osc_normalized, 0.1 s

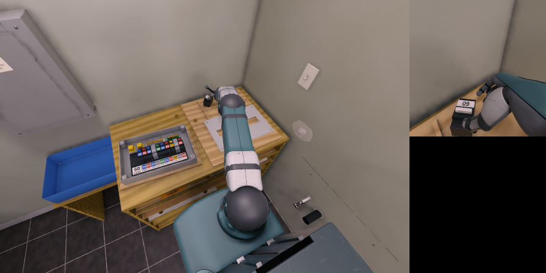R 825 -283 96, 54 29 -79, 47 -88 0, 38, tips 15 10 125, 15 83 125, 6 44 74. Base. Head -24 54. Camera 7 143 870, 54 -24 -81, -41 -91 0

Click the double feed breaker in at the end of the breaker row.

[0.028, 0.014, -0.011, 0.000, 0.000, 0.000, 0.20, 0.000, 0.000, 0.000, 0.000, 0.000, 0.000, 0.000, 0.000, 0.000, 0.000, 0.000, 0.000, 0.000, 0.000]
